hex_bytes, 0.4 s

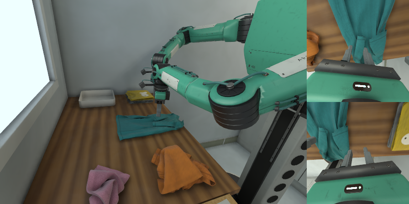R 47 326 826, 0 100 0, -44 0 90, 36. L 55 350 657, 1 100 0, 6 0 100, 36. Base. Camera 1227, 3 41 91, 100 -8 0

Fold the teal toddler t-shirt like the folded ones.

7DE9D480B80E7FD829ABE80C8CD8DE8017FB7D2AD1800800800
